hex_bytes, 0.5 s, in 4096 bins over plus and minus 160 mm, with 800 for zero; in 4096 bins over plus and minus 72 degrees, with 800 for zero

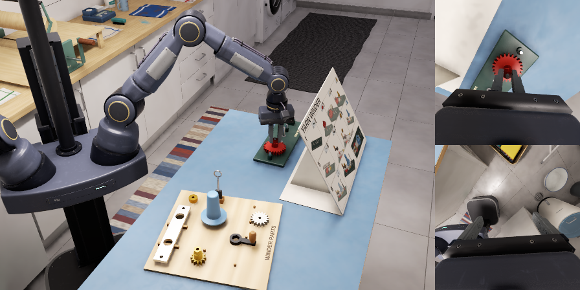R -768 600 712, 0 100 0, -91 0 -41, 110. L 168 842 1251, 0 100 0, -100 0 -9, 17. Base. Camera 1768, -2 57 82, 100 4 0

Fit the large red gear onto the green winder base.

80080080080080080000080180185180480D8007AB800800800
